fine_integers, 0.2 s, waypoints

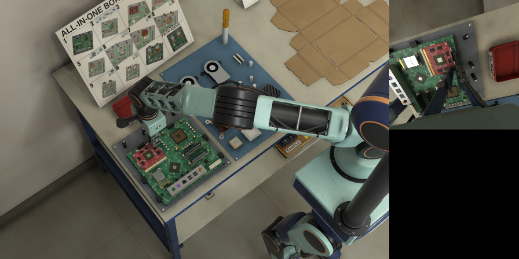R 503 352 43, 0 0 -100, 100 0 0, 12. Base. Camera -184 678 1521, 38 -27 -88, -61 -80 -2
50288,35158,4336,22191,22200,49,1249,0,0,0

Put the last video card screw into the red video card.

50192,35131,5136,22182,22191,35,1300,5,7,0
